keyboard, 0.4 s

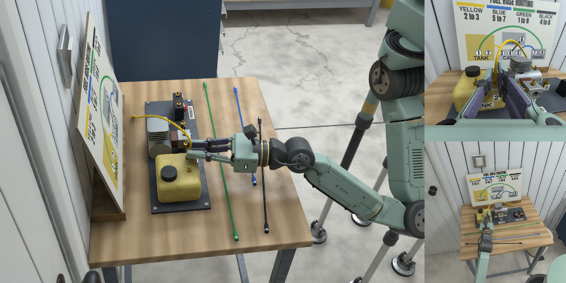R -2 748 719, -100 2 2, 2 -3 100, 9. Base. Camera 845, 4 70 71, 100 -5 0

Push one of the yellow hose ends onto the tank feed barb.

> z11
